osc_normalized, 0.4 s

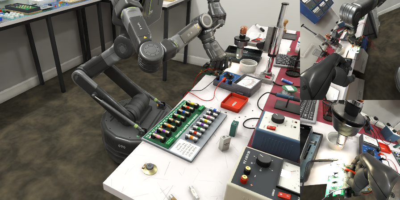R 492 -166 2, 2 22 -98, 82 -56 -11, 0, tips 17 38 106, 18 59 108, 6 45 63, -10 43 56, -22 42 50. L 409 47 111, 0 0 -100, -55 83 0, 7, tips 15 -32 124, 15 -63 126, 7 -44 74, -10 -41 66, -21 -39 60. Base. Camera 632 -1296 516, -33 78 -53, 92 39 -1

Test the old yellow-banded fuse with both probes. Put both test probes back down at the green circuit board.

[0.000, 0.000, 0.000, 0.000, 0.000, 0.000, 0.87, 0.000, -0.028, -0.001, -0.006, 0.017, 0.000, 0.000, -0.002, 0.040, 0.001, -0.024, 0.021, 0.004, -0.019, 0.019, 0.000, 0.000, 0.000, 0.000, 0.000, 0.000, 0.86, 0.000, 0.000, 0.000, 0.000, 0.000, 0.000, 0.000, 0.000, 0.000, 0.000, 0.000, 0.000, 0.000, 0.000, 0.000, 0.000, 0.000, 0.000]
